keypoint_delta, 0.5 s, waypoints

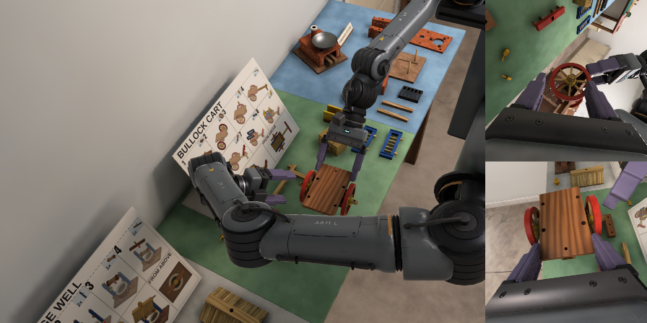R 122 1046 754, -34 65 -68, -89 0 45, 84. L -13 1056 720, 84 48 28, 37 -86 36, 67. Base. Camera 1234, -9 79 61, 99 12 0

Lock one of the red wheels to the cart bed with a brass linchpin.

R476503509538500511541499461 L445480473472586453476505503 B500500500
